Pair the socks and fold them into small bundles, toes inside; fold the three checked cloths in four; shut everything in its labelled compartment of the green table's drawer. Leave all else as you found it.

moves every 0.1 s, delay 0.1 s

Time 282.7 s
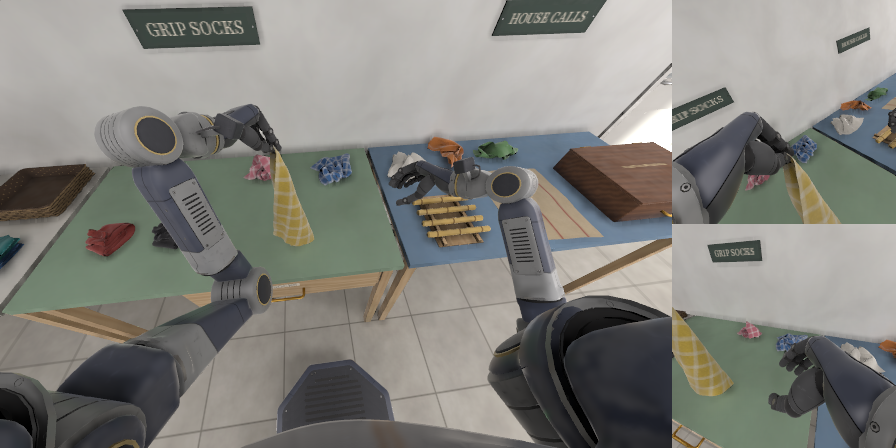C552 R540603357434575504486483598044t515517625i521576625m504577626r488577621l472579609e596614268 L466570357540585534486542410000t512455624i521451625m504449626r487453622l472451609e453610293

hold
hold
hold
hold
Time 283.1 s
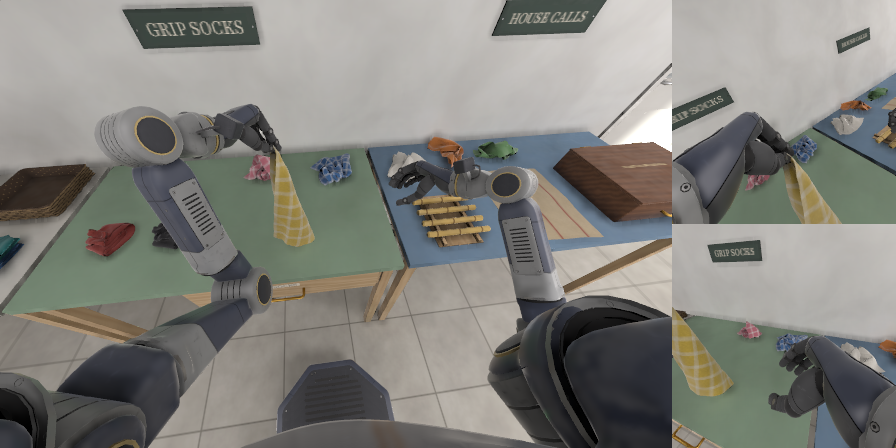C552 R540603357434575504486483598044t515517625i521576625m504577626r488577621l472579609e596614268 L466570357540585534486542410000t512455624i521451625m504449626r487453622l472451609e453610293

hold
hold
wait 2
Re497502502
R499498498e486510505
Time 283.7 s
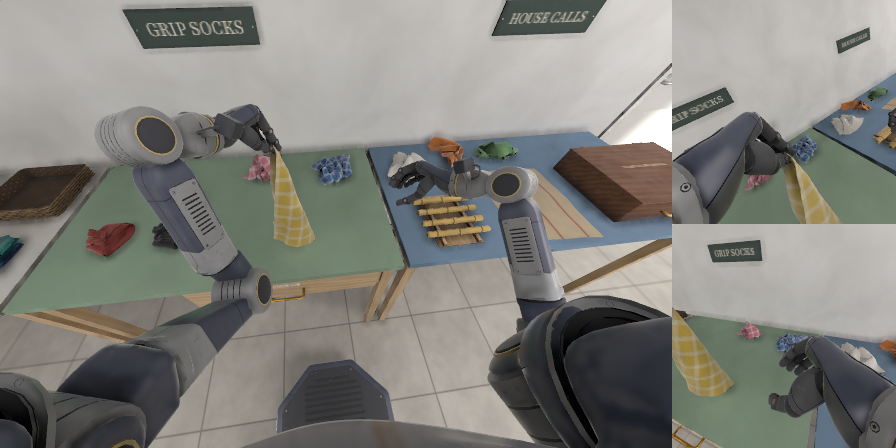C552 R540603357434575504486483598044t515517625i521576625m504577626r488577621l472579609e596614268 L466570357540585534486542410000t512455624i521451625m504449626r487453622l472451609e453610293

Re476516508
Re472516509 L499499499
R499500499e473513509
Re474511509
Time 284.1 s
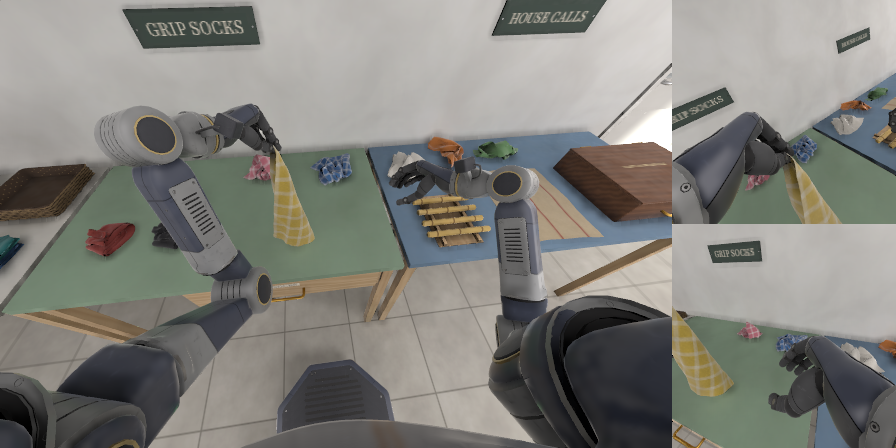C552 R540602357434575504486483598044t515517625i521576625m504577626r488577621l472579609e588620271 L466570357540585534487542410000t512455624i521451625m504449626r487453622l472451609e453609293

Re475509510
Re476508510
Re477506509
Re477504509
